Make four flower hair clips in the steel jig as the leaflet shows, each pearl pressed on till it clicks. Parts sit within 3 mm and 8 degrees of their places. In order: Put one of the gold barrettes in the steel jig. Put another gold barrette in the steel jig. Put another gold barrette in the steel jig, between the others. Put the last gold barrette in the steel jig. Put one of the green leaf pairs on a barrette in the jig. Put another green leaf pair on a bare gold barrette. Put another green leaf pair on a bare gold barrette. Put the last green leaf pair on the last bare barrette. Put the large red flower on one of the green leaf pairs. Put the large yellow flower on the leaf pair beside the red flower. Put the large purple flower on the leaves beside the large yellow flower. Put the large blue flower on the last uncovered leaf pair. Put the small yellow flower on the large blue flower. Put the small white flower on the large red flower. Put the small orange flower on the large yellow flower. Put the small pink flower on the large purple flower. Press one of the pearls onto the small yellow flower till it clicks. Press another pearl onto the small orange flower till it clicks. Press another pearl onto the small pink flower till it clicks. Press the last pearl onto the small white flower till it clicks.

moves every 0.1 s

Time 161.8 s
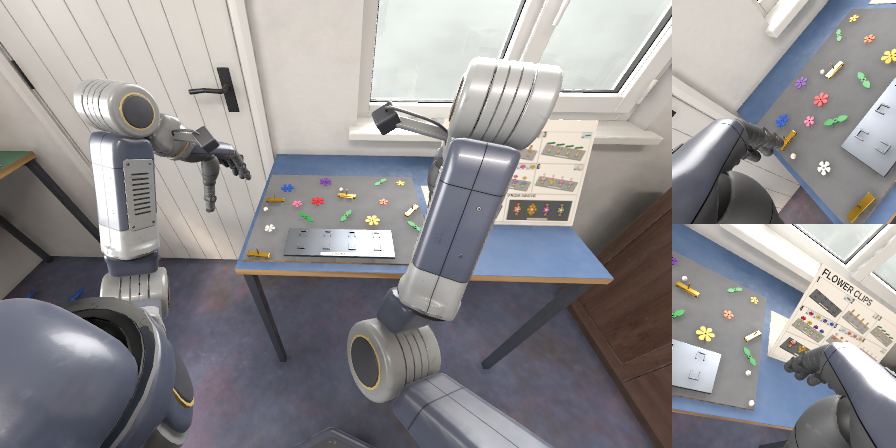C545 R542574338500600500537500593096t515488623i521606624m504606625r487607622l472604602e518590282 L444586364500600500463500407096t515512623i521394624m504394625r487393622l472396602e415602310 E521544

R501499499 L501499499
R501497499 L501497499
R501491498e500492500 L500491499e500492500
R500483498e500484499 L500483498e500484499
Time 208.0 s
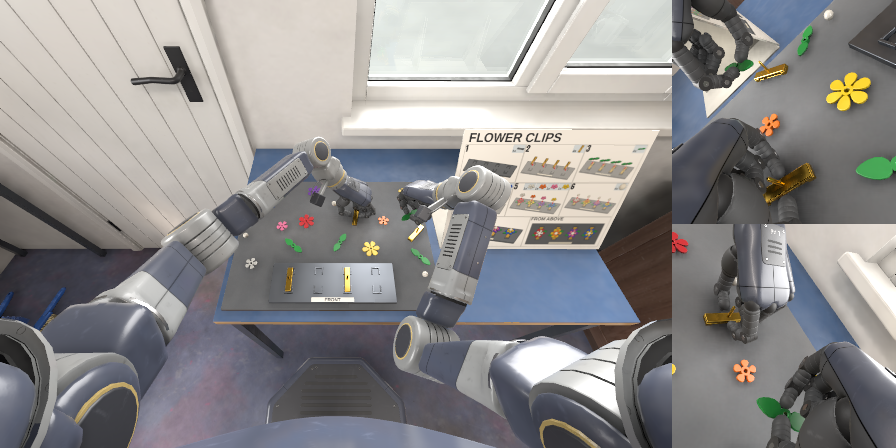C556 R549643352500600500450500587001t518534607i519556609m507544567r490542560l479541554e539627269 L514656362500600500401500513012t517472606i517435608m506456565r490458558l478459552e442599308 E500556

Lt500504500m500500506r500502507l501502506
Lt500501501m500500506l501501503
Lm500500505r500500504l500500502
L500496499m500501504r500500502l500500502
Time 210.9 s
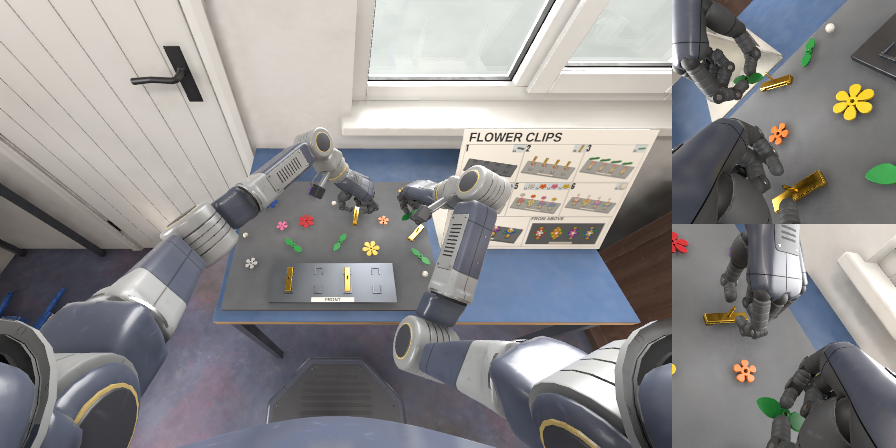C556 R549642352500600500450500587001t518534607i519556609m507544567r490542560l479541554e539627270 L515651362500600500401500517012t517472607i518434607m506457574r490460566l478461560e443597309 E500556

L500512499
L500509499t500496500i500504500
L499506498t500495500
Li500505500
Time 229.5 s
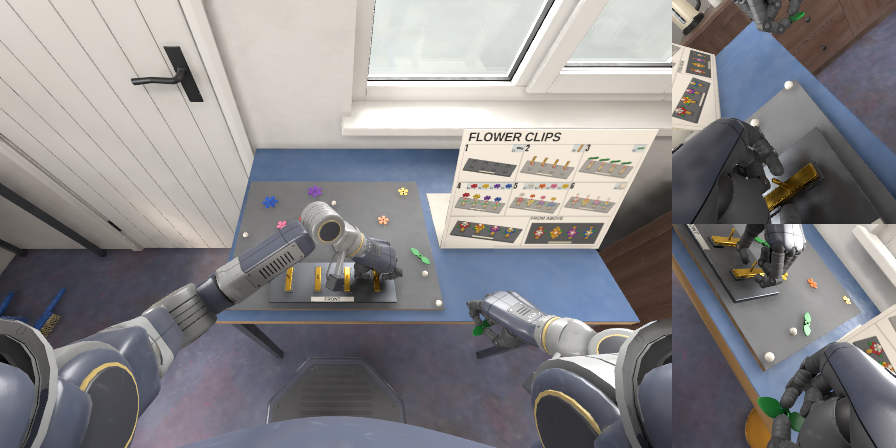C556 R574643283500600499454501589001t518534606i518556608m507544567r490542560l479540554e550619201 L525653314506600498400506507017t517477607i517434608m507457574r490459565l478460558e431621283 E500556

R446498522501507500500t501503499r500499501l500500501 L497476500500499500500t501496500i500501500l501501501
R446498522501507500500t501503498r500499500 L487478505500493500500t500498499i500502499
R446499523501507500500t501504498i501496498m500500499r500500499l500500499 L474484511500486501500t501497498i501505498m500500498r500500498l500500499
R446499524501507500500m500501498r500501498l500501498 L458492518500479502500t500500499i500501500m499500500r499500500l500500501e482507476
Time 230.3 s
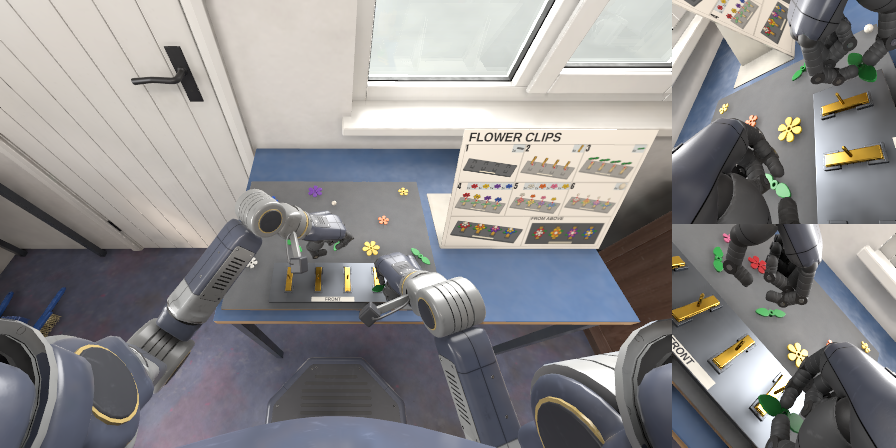C556 R527643304500600500473500596001t519534606i519556609m507545565r490542558l478541552e558627217 L497642327504600501408504460011t517472606i518436607m506457573r490460565l479461559e423626266 E500556

R452503521501506500500 L443505525499471503500e502506477
R464503515501504500500 L454512521499477502500
R477502509500503501500 L468518514499484502500
R489501504t500504498r500500499 L483518507500491502500
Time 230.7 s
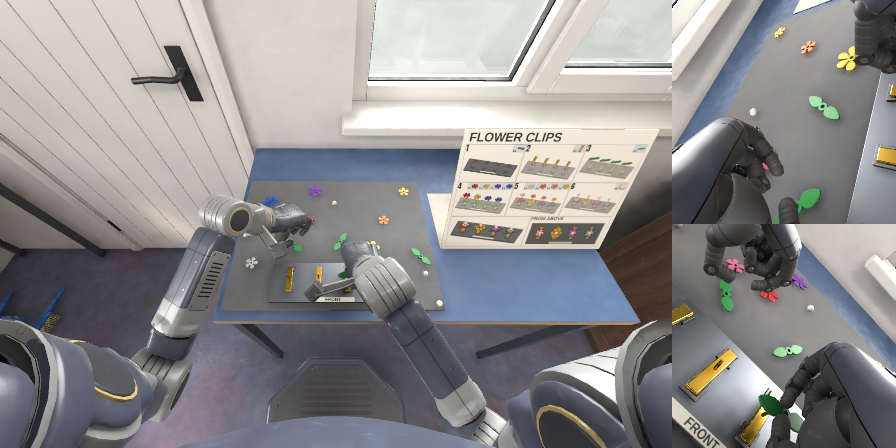C556 R508644313500600500482500598001t518534606i519556609m507544563r490543557l478542552e557632236 L474647337501600500432500426011t517472606i517434608m506457574r490460566l479461560e425628257 E500556

Rt500502499i500497498m500500501r500500501 L495514502
Rm500500502r500499502l501499502 L500508500
Rm500500503r500499503 L500502499500500500500
Rm500500503l501499502
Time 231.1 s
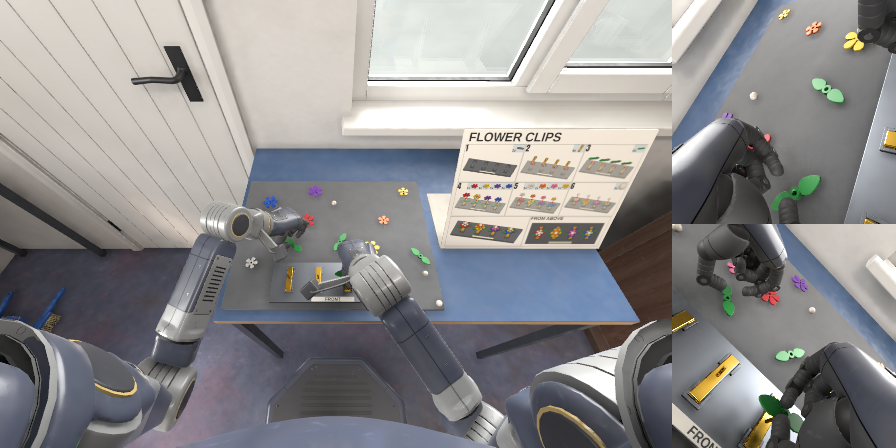C556 R507644313500600500482500598001t518534606i518556609m507544565r490542558l479541553e556632237 L472651338500600500434500425011t517472606i517434608m506457574r490460566l479461560e427629254 E500556

hold
hold
hold
L501500499
R501500499 L502500499
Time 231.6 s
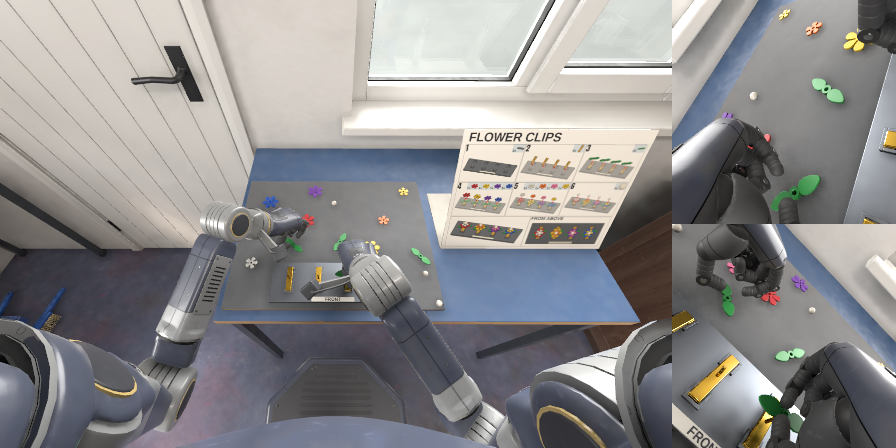C556 R507644313500600500482500598001t518534606i518556609m507544567r490542559l479540554e556632237 L472651338500600500434500425011t517472606i517434608m506457574r490460566l479461560e427629254 E500556

hold
R501499499
hold
hold
R500500499500495500500 L500504500
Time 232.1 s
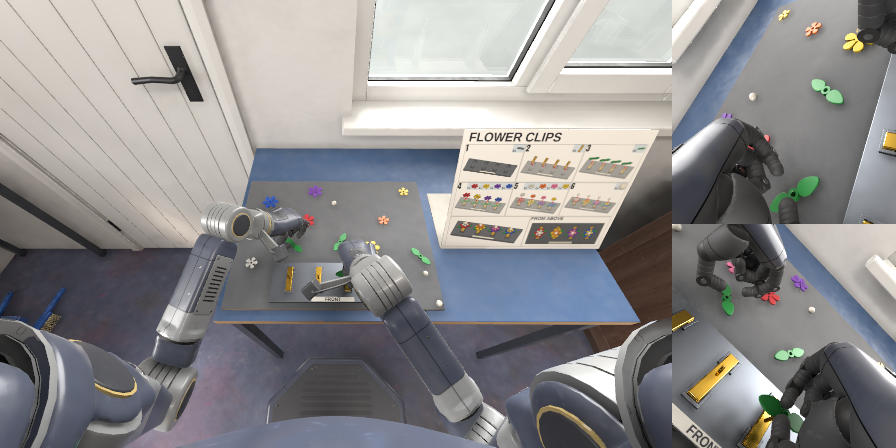C556 R507644313500600500482500598001t518534606i518556609m507544567r490542559l479540554e557632236 L472651338500600500434500425011t517472606i517434608m506457574r490460566l479461560e427629254 E500556

R500501499500491500500 L500508500
R500501499500489500500 L500509499
R500501500501489500500 L500508499t500496500i500504500
R500502500 L501506499t500495500i500505500
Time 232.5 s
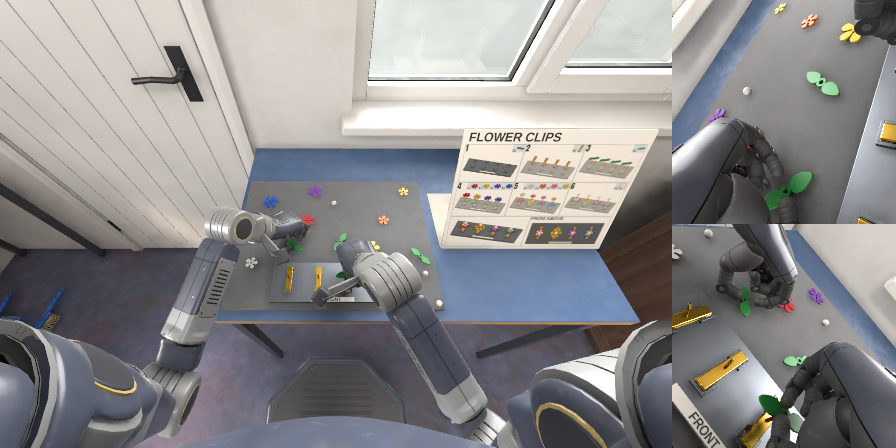C556 R507645313500600501466499594001t518534606i518556609m507544567r490542559l479540554e556632234 L472655338500600500434500425009t517470607i518436608m506457574r490460566l479461560e429630253 E500556

R500502499500498500500 L501503499
R500503498 Li500505500
R501505499 Li500505500
R501507499 Lt500499500i500505500
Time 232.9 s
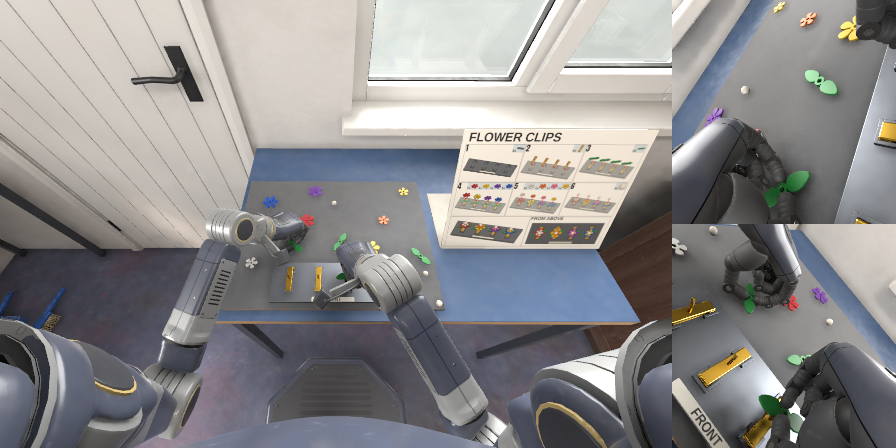C556 R507646313500600500465500594001t518534606i518556609m507544567r490542559l479540554e557632233 L472656338500600500434500425003t517467606i518441608m506457574r490460566l479461560e429630252 E500556

R500509499 Lt501498500i501505500
R500509499 Lt501497500i501505500
R500508499 Lt500501499i500501499
R500507499 Lt500498498i500503497m500500499r500500499l500500499
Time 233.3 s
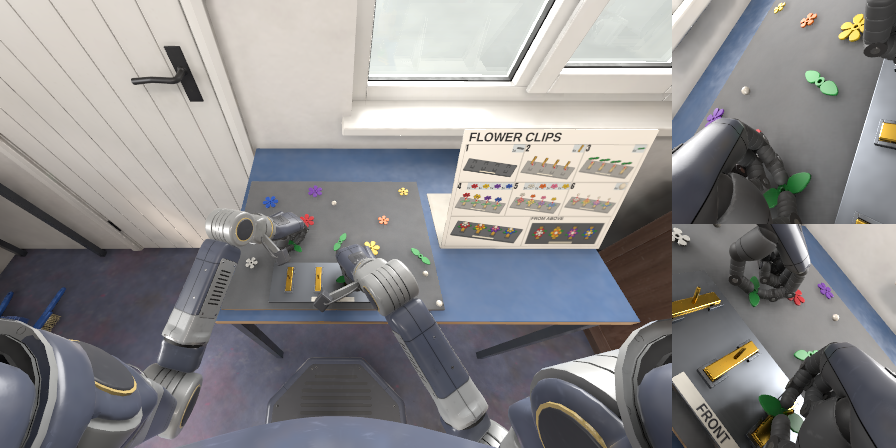C556 R507650313500600500465500594001t518534606i518556609m507544567r490542559l479540554e557631230 L472656338500600500434500425001t518466607i519444609m506457574r490460566l479461560e429630252 E500556

R500504500 Lt500496497i501504496m500500497r500500497l501500497
Li501504498
Lt500497499i500503499m500500497r500500497
Lt500498499m500500497r500500497l500500498
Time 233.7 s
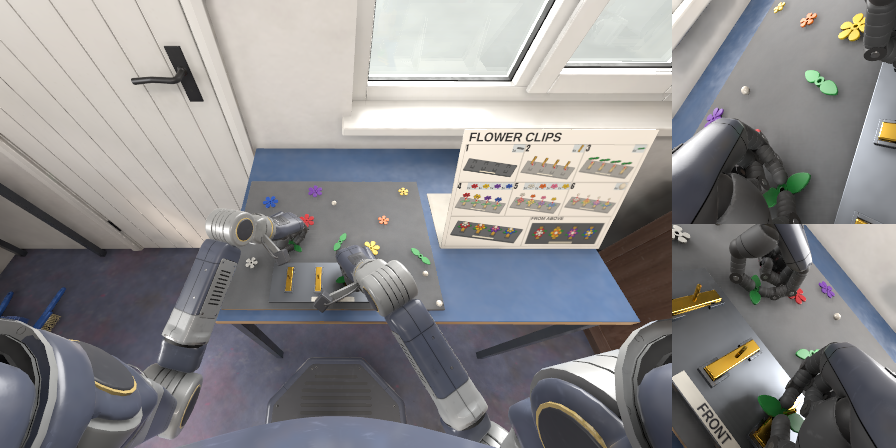C556 R507652313500600500465500594001t518534606i518556608m507544567r490542559l479540554e557631230 L472656338500600500434500425001t517466606i518443608m506457571r490460563l479461557e429630252 E500556

Lm500500497
Lr500499498l500499498
hold
Le509502498
hold
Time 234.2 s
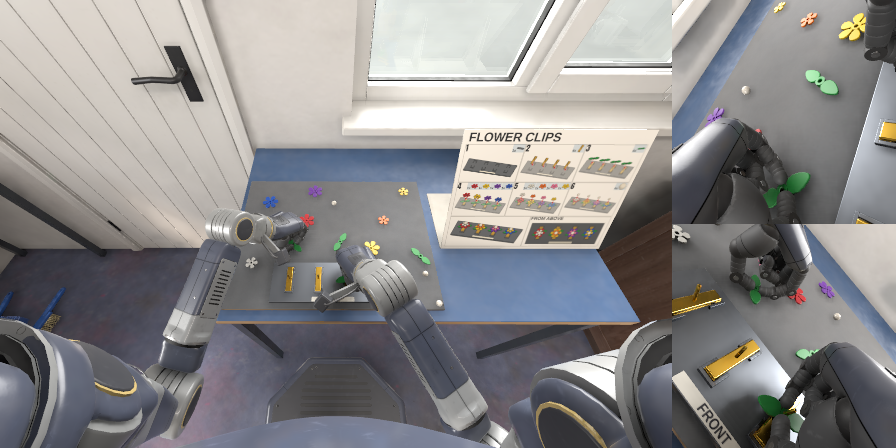C556 R507652313500600500465500594001t518534606i518556608m507544567r490542559l479540554e557631230 L472656338500600500434500424001t517466606i518443608m506457568r490459560l479460554e431631252 E500556

R501500499t499501499i500498499 L501496499e507501499
Rt501500500i500499500 L500489499e501500503
Rt500498500i500502500 L500482499e493498508
Rt500496501i499503500 L500475499e487496514
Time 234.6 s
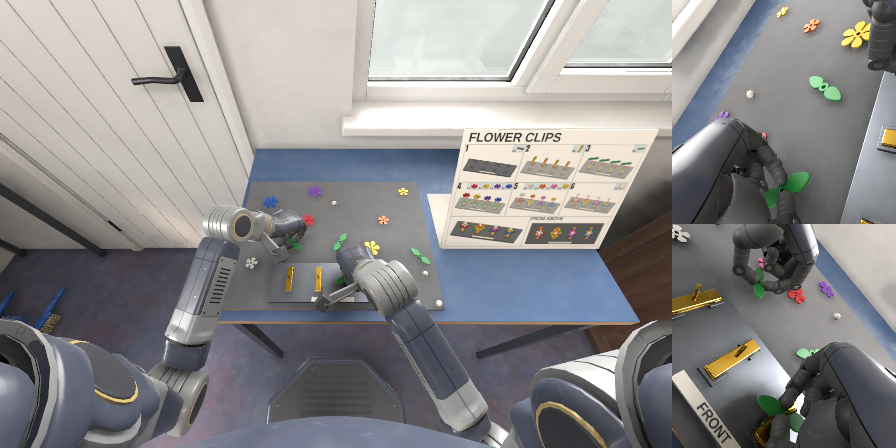C556 R507652313500600500465500594001t519534606i518556609m507544567r490542559l479540554e557631230 L472653338500600500434500425001t517466606i518443608m506457568r490459560l479460554e431631253 E500556

R500497499t500495501i500505500 L501474499e486495515
R500493499t499494500i499508500m500500502r500500502l500500502 L500478499
R500487499t499498499m500499504l500499503 L500486498
R500483499i499504499m499499505r500500503l500498503 L500494495
